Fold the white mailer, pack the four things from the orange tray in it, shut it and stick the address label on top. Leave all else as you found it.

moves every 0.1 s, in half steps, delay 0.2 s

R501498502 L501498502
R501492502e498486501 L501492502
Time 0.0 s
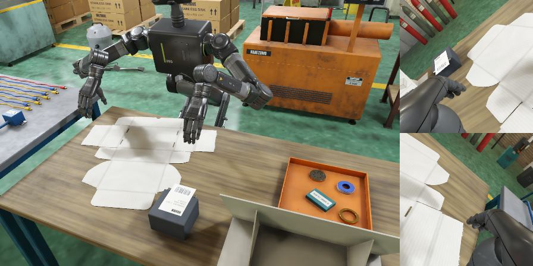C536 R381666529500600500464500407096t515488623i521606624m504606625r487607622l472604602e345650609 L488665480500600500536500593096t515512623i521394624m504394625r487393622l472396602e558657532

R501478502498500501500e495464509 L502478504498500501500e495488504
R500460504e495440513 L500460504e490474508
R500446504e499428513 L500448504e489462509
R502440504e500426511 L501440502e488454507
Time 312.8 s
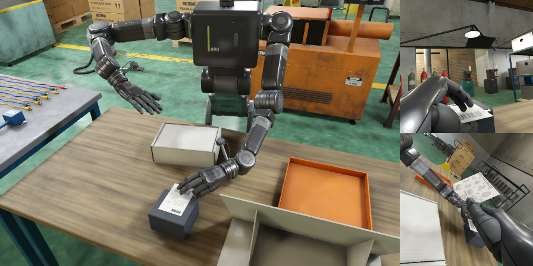C536 R444647482525595480575468442028t556604574i526639602m504654602r482645597l460623585e389600575 L482674415416551480526570567017t515469625i523437626m506437626r490460566l478461560e565650505

R483550522507470512500i500503496 L502492504t500495500i500507500m500506500
R483550522508470514500 L503490503t500495500i500507499m500506499
R485550521508468514500i500499500 L503490503t500495500i500505499m500506499
R486544519507472512500i500503496 L503490501t500499499i500502499m500502499
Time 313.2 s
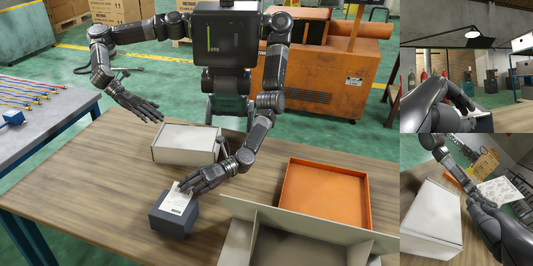C536 R440658486520598490589478459029t556604574i526641600m504654602r482645597l460623585e390603571 L482672415416551480526570567003t515463625i523446626m506444626r490460566l478461560e566650505

R492528512503482507500 L503492501t501493497i499503499m500504498r500500499l500500499
L503490501t501487495i499506498m499507496r500500497l501500497
Lt502483494i498508497m499508496
Lr500500497l501499497
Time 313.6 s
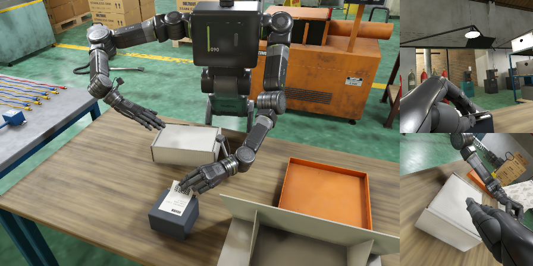C536 R437667489514599496595485474028t556604574i526640601m504654602r482645597l460623585e391605568 L482671415416551480526569567000t515460624i523449625m506446626r490460566l478461559e567650505

Ri500499500 Li498509496m500508495r500500497l501500498
Ri501503496 L503494501t502486494i498509496r500500497l500500498
L501476497m499508496r500500497l500500498
L499458492r500500497l500500498
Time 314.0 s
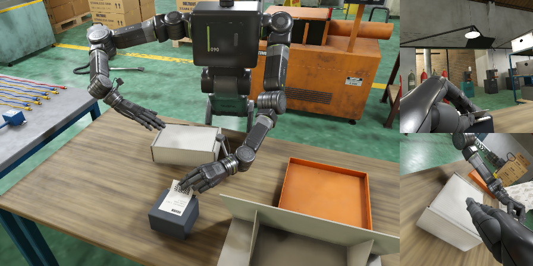C536 R437667489514599496595486474028t556604574i526639602m504654602r482645597l460623585e391605568 L482671415416551480526570567000t515459624i524450625m506446625r490460562l479460555e567650505

L497450488
Ri500499500 L497450486m500507497r500499498l500499498
Ri500503497 L495450483
L492452481
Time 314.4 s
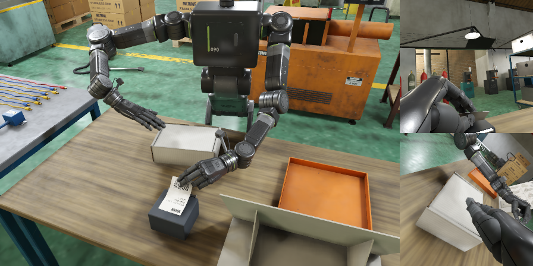C536 R437666489514599496595486474029t556604574i527641600m504654602r482645597l460623585e391605568 L482663413416551480526569567000t515459623i524450625m505447625r491460559l479460553e569647502

L492454480r499499499l500499499
Ri500500499 L492454480e495466476
Ri500500499 L493454477e492462475
Ri500500499 L494456474r500499499
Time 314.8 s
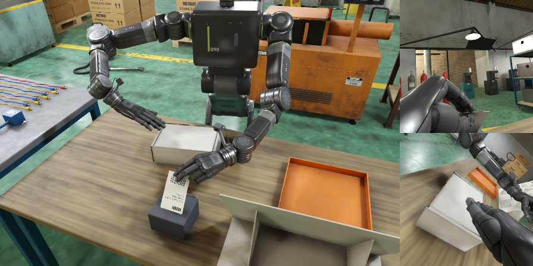C536 R437667489514599496595486474029t556604574i527643598m504654602r482645597l460623585e391605568 L480653409416551480526569567000t515459623i524450625m506447625r490459557l478459551e568641497

Ri500503496 L490458476
L492458481497498499500
L499472513498496501500
L508488551499494503500
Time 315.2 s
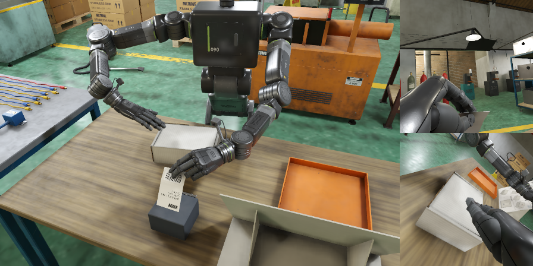C536 R437667489514599496595486474028t556604574i526640601m504654602r482645597l460623585e391605568 L477645403416551480526570567000t515459623i524450625m506447625r490458556l478458551e565634493

L511498575500492504500
R503496503 L509494591500492506500
L508494605501492508500e601484493
L510496610501490508500
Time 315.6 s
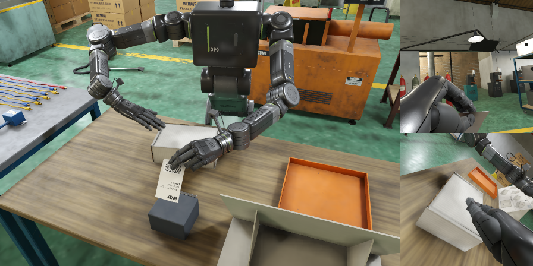C536 R437666489514599496595486474028t556604574i526640601m504654602r482645597l460623585e390605568 L478642413416549475521570568000t515459623i524450625m506447625r490458556l478458551e583639495

L512502614503490507500
L510498610501490508500
L510498610500492506500
L510496610500492506500t503486495i497509496m500506497r500499499
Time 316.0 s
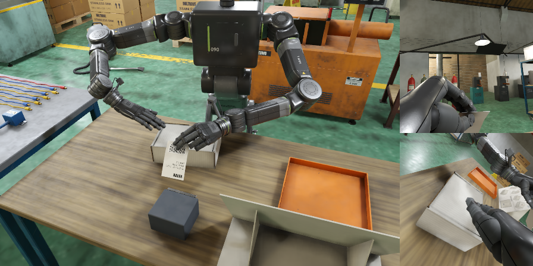C536 R437666490514599496595485474028t556604574i526640601m504654602r482645597l460623585e390605568 L480642436416545470512571570000t515459623i524450625m506447625r490458556l478458551e598637496

L511496608500490506500
L510496608500490506500
L510496608500490506500
L508498609499490507500
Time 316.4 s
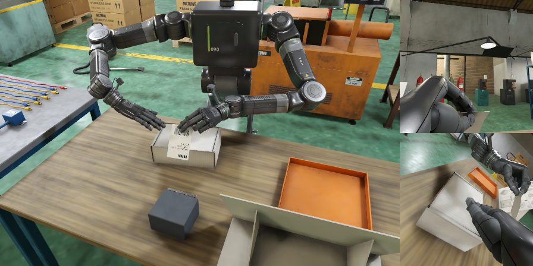C536 R437666490514599496595486474028t556604574i526640601m504654602r482645597l460623585e391605568 L482642459416541464504571571000t515459624i524450625m507447625r490457556l478458551e601644502

L508504605499490507500
L507526592500492506500
L507544575500492504500
L503534544
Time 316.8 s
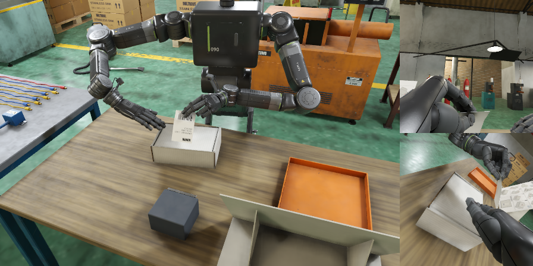C536 R437666490514599496595485474028t556604574i526641601m504654602r482645597l460623585e391605568 L484643482417537458495570571000t515459624i524450625m507447625r490457556l478458551e600654512

L500512515
hold
hold
hold
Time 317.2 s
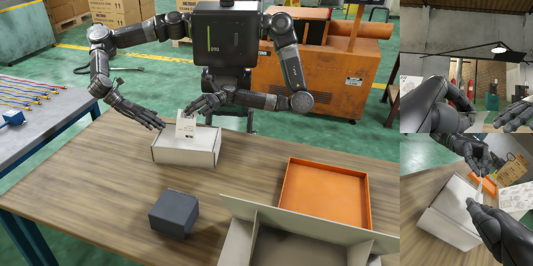C536 R437666490514599496595486474028t556604574i526641601m504654602r482645597l460623585e391605568 L484649489418536455492570571000t515459624i524450625m507447625r490457556l478458551e599659517

Ri500499500
Ri501503496 L502498499
L501498497
hold
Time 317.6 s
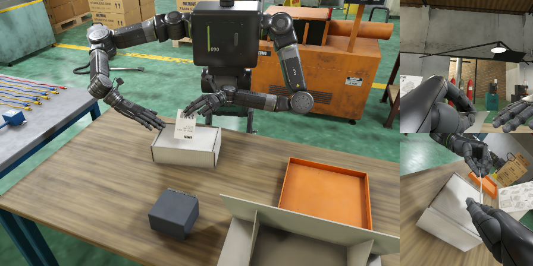C536 R437666490514599496595486474028t556604574i526639603m504654602r482645597l460623585e391605568 L484649489418536455492570571000t515459624i524450625m507447625r490457556l478458551e599659517

hold
Ri500503496
Ri500499500
R506504500i500503496 L503508501
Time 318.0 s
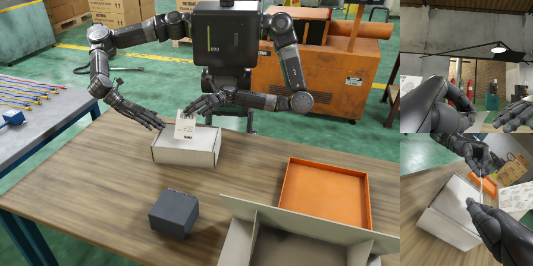C536 R437666490514599496595486474028t556604574i527641601m504654602r482645597l460623585e391605568 L484649489418536455492570571000t515459624i524450625m507447625r490457556l478458551e599658517

R512512497 L503526501
R514514497 L503536501
R507508497 L503532503e500506506
Ri500499500 L503528507e499504507
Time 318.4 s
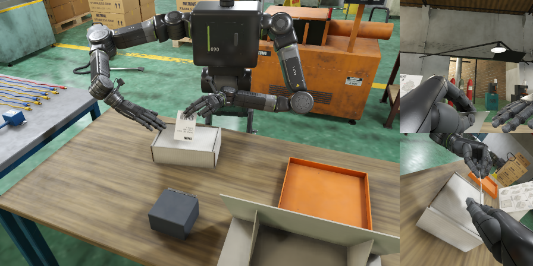C536 R438668489514599496595486474028t556604574i526640601m504654602r482645597l460623585e391606567 L484652489418536456492570571000t515459624i524450625m507447625r490457556l478458551e599659518

Ri500503496 L505526511e500506511
R513502499 L504526516i497510496e499508513
R531512496 L506526515e499508513
R546522492 L505526513e498508512
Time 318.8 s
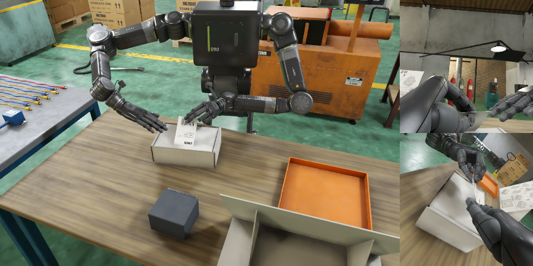C536 R438669489514599496595486474028t556604574i526640602m504654602r482645597l460623585e391607566 L484659491418536455492570571000t515459624i524450625m507447625r490457556l478458551e600661520

R553528492e508510473 L505528511e498508512
R549532493i500499500 L503528507e497506510
R542532496i501503496 L502528506e497504508
R532534500 L502520504
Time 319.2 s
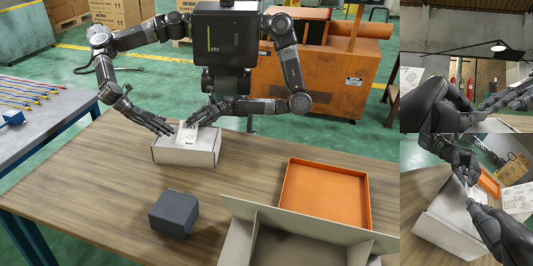C536 R448674488514599496595486474029t556604574i526641600m504654602r482645597l460623585e393609561 L485665494418536455492570571000t515460624i523450625m507447625r490457556l478458551e600662523

R520532501500500500500 L503510501
R509526501
R505526502m500499501 L503498501
R503524503
